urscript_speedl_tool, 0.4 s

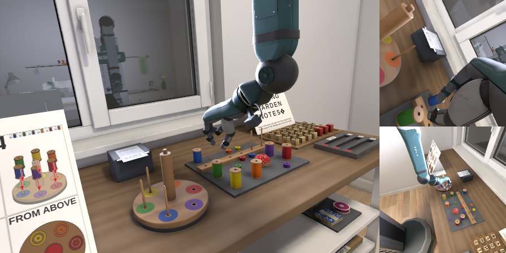R 58 200 557, -2 93 36, -82 -22 53, 6, tips 15 31 124, 16 62 125, 6 43 74. Base. Camera 323, -2 26 97, 100 9 0

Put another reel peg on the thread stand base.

speedl(in_tool([-0.224, -0.013, 0.085, 0.11, -0.09, 0.40]), a=5)
rq_move(239)
set_thumb([0.000, 0.000, 0.000])
set_index([0.000, 0.000, 0.000])
set_middle([0.000, 0.000, 0.000])
set_base([0.000, 0.000, 0.000])
